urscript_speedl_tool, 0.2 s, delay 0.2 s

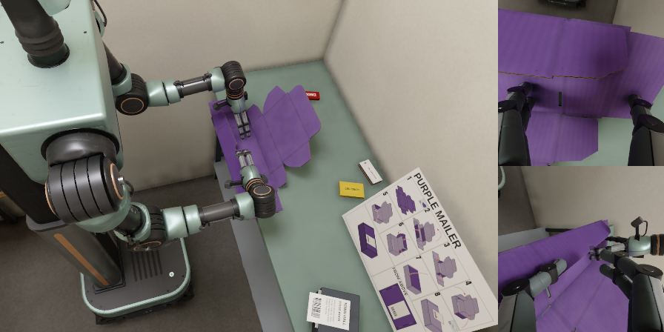R 80 1060 618, -21 56 80, -13 -83 55, 46, tips 0 -29 144, 12 34 146, -12 34 146. L 66 1120 847, 13 99 4, -37 1 93, 126, tips 0 76 145, 12 -75 146, -12 -74 147. Base. Camera 1136, 8 86 50, 100 -10 0

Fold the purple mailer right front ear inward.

speedl(in_tool([0.115, -0.016, -0.066, -0.17, -0.51, 0.34]), a=5) # right
rq_move(150) # right
set_thumb([0.000, -0.009, 0.000]) # right
set_index([0.000, 0.000, 0.000]) # right
set_middle([0.000, 0.000, 0.000]) # right
speedl(in_tool([0.000, 0.000, 0.000, 0.00, 0.00, 0.00]), a=5) # left
rq_move(15) # left
set_thumb([0.000, 0.000, 0.000]) # left
set_index([0.000, 0.000, 0.000]) # left
set_middle([0.000, 0.000, 0.000]) # left
set_base([0.000, 0.000, 0.00])
